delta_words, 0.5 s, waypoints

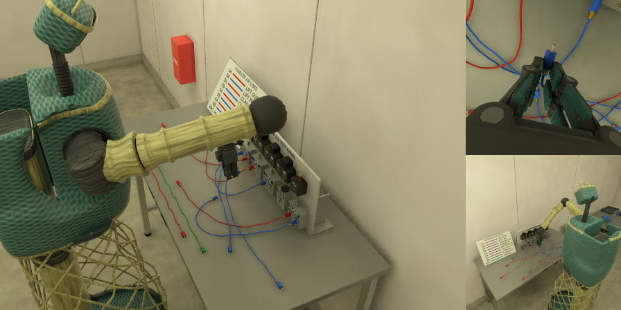R -9 1258 1495, 11 99 4, 41 -1 -91, 13. Base. Camera 1368, 0 61 79, 100 0 0

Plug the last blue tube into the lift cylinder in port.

R right 53 down 52 away 37 tipaway 1 close 13
